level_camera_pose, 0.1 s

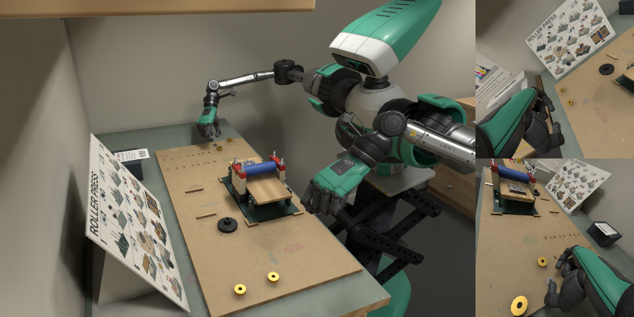R -91 577 1230, 22 97 -11, -41 -1 -91, 16, tips 17 25 107, 17 69 108, 6 44 74, -10 40 66, -21 39 59. L 187 431 559, -1 100 0, 93 1 36, 12, tips 17 -28 107, 17 -66 108, 7 -43 74, -10 -40 66, -21 -39 59. Base. Camera 1415, 0 47 88, 100 -1 0
R477644558522597489459499409016t500500500i500500500m500500500r500500500l500500500 L547608390499600500593501536012t500500500i500500500m500500500r500500500l500500500 B500500500

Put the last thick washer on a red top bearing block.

R478644558522597490459500409016l499500500 L547608390499600500593501536013r500500499l501500500
